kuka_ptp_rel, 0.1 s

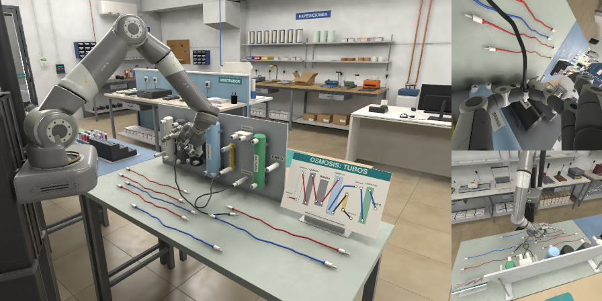R joints -27 40 -17 106 -91 -76 31, 522 312 236, -20 69 -69, -64 44 63, 6, tips 0 -17 158, 30 95 176, 0 12 161, -30 94 176. Torso joints 927. Base. Camera 232 -1011 670, 33 89 -31, 94 -35 -1

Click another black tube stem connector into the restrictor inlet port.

PTP_REL {A1 3.58, A2 2.35, A3 1.02, A4 -2.96, A5 1.66, A6 -2.88, A7 4.33}
GRIP(0.0)
